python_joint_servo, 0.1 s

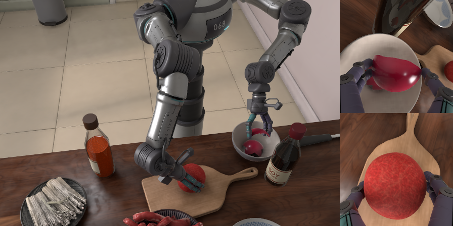R joints 107 22 -36 75 -109 71 103, 349 -340 54, 23 54 -81, 97 -16 17, 70, tips 0 -42 96, 8 39 97, -8 39 97. L joints 86 3 74 86 48 47 7, 392 -115 90, 50 -45 -74, -24 -89 38, 61, tips 0 38 96, 8 -35 97, -8 -34 97. Torso joints 335. Camera 637 -669 783, -50 45 -74, 67 74 -1
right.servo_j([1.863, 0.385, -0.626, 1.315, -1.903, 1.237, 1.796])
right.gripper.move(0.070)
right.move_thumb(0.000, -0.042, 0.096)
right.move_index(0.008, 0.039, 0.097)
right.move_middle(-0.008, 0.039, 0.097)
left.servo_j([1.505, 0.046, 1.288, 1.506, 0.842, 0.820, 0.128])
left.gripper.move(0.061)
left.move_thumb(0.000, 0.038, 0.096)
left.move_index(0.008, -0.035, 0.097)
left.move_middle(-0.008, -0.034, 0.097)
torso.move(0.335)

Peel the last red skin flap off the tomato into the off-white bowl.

right.servo_j([1.880, 0.398, -0.632, 1.355, -1.849, 1.196, 1.830])
right.gripper.move(0.055)
right.move_thumb(0.000, -0.035, 0.097)
right.move_index(0.008, 0.034, 0.098)
right.move_middle(-0.008, 0.035, 0.099)
left.servo_j([1.473, 0.011, 1.253, 1.460, 0.795, 0.823, 0.137])
left.gripper.move(0.046)
left.move_thumb(0.000, 0.034, 0.096)
left.move_index(0.008, -0.031, 0.097)
left.move_middle(-0.008, -0.031, 0.097)
